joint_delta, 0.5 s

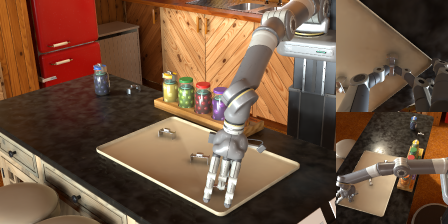R joints -4 83 9 30 -42 77 -29, 838 41 45, 6 -16 -99, 94 35 0, 9, tips 0 -18 175, 30 107 170, 0 14 178, -30 107 170. Torso joints 922. Base. Camera 1980 683 816, -75 -55 -38, -57 82 -5

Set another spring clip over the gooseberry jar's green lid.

R548369536707480420562491t500518492i500488507m500472486r500489505 B500500500
